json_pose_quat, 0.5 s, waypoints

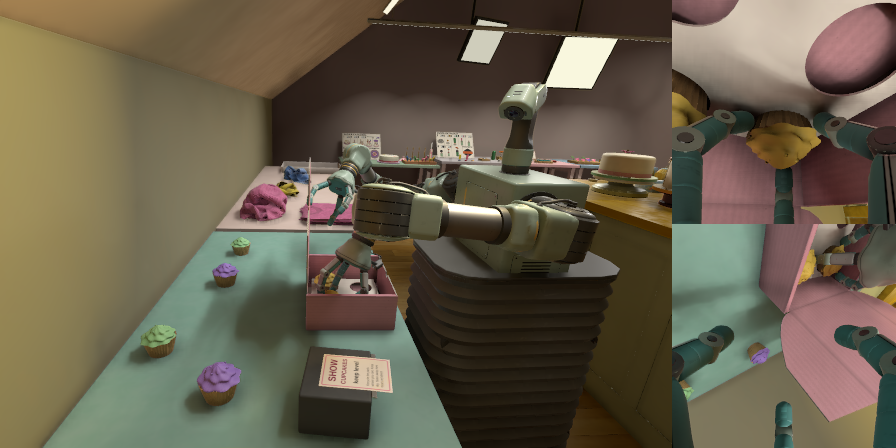R 462 -220 191, 44 63 -64, 25 60 76, 100, tips 0 -58 146, 50 29 147, -50 29 147. L 459 43 48, 44 24 -86, -79 55 -25, 61, tips 0 38 146, 34 -19 147, -34 -20 147. Base. Camera 546 815 480, -10 -95 -30, -99 9 4
{"right": {"position": [0.462, -0.220, 0.191], "rotation": [0.156, 0.212, 0.880, 0.395], "gripper": 0.100, "thumb": [0.000, -0.058, 0.146], "index": [0.050, 0.029, 0.147], "middle": [-0.050, 0.029, 0.147]}, "left": {"position": [0.459, 0.043, 0.048], "rotation": [0.261, -0.473, 0.841, -0.002], "gripper": 0.061, "thumb": [0.000, 0.038, 0.146], "index": [0.034, -0.019, 0.147], "middle": [-0.034, -0.020, 0.147]}, "base": [0.000, 0.000, 0.000]}

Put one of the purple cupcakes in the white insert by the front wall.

{"right": {"rotation": [0.156, 0.212, 0.881, 0.394], "index": [0.051, 0.029, 0.147], "middle": [-0.051, 0.029, 0.147]}, "left": {"position": [0.458, 0.058, 0.123], "rotation": [0.249, -0.483, 0.840, -0.019], "gripper": 0.064, "thumb": [0.000, 0.039, 0.146], "index": [0.035, -0.020, 0.147], "middle": [-0.035, -0.020, 0.147]}}
